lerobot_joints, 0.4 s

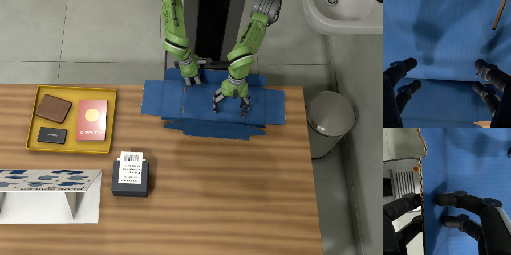R joints -5 -44 68 78 62 -120 54, 379 -84 848, 4 36 -93, 100 -10 0, 0, tips 18 -22 130, 18 -6 124, -18 0 128, -18 -17 129. L joints -23 -5 32 86 37 -120 -30, 502 32 855, 26 -4 -96, 6 100 -3, 82, tips 19 47 147, 18 -51 147, -18 -48 147, -18 48 147. Torso joints 731. Base. Camera 1250 -185 2399, -40 4 -92, 1 100 4
{"right_j1.pos": -4.9, "right_j2.pos": -44.2, "right_j3.pos": 67.6, "right_j4.pos": 78.2, "right_j5.pos": 61.6, "right_j6.pos": -119.8, "right_j7.pos": 54.5, "right_grip.pos": 0, "right_thumb_x.pos": 18.0, "right_thumb_y.pos": -22.3, "right_thumb_z.pos": 130.2, "right_index_x.pos": 18.4, "right_index_y.pos": -6.1, "right_index_z.pos": 123.7, "right_middle_x.pos": -18.4, "right_middle_y.pos": -0.5, "right_middle_z.pos": 128.1, "right_ring_x.pos": -18.4, "right_ring_y.pos": -17.1, "right_ring_z.pos": 129.3, "left_j1.pos": -23.5, "left_j2.pos": -5.5, "left_j3.pos": 32.0, "left_j4.pos": 85.8, "left_j5.pos": 37.3, "left_j6.pos": -120.1, "left_j7.pos": -29.6, "left_grip.pos": 65, "left_thumb_x.pos": 19.1, "left_thumb_y.pos": 46.7, "left_thumb_z.pos": 146.8, "left_index_x.pos": 18.4, "left_index_y.pos": -51.4, "left_index_z.pos": 147.5, "left_middle_x.pos": -18.4, "left_middle_y.pos": -48.2, "left_middle_z.pos": 146.7, "left_ring_x.pos": -18.4, "left_ring_y.pos": 48.0, "left_ring_z.pos": 146.6, "t1.pos": 731.5, "forward.pos": 0.0, "left.pos": 0.0, "turn_left.pos": 0.0}

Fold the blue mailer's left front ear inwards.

{"right_j1.pos": -5.1, "right_j2.pos": -39.3, "right_j3.pos": 67.6, "right_j4.pos": 73.5, "right_j5.pos": 62.4, "right_j6.pos": -120.9, "right_j7.pos": 53.8, "right_grip.pos": 0, "right_thumb_x.pos": 18.1, "right_thumb_y.pos": -16.9, "right_thumb_z.pos": 128.0, "right_index_x.pos": 18.4, "right_index_y.pos": -15.2, "right_index_z.pos": 117.1, "right_middle_x.pos": -18.4, "right_middle_y.pos": -16.6, "right_middle_z.pos": 114.5, "right_ring_x.pos": -18.4, "right_ring_y.pos": 3.1, "right_ring_z.pos": 117.1, "left_j1.pos": -5.1, "left_j2.pos": -12.5, "left_j3.pos": 50.1, "left_j4.pos": 79.2, "left_j5.pos": 66.6, "left_j6.pos": -138.1, "left_j7.pos": 3.4, "left_grip.pos": 64, "left_thumb_x.pos": 18.1, "left_thumb_y.pos": 47.6, "left_thumb_z.pos": 146.8, "left_index_x.pos": 18.4, "left_index_y.pos": -49.3, "left_index_z.pos": 146.9, "left_middle_x.pos": -18.4, "left_middle_y.pos": -47.4, "left_middle_z.pos": 146.4, "left_ring_x.pos": -18.4, "left_ring_y.pos": 48.0, "left_ring_z.pos": 146.7, "t1.pos": 731.8, "forward.pos": -0.1, "left.pos": 0.1, "turn_left.pos": 0.0}
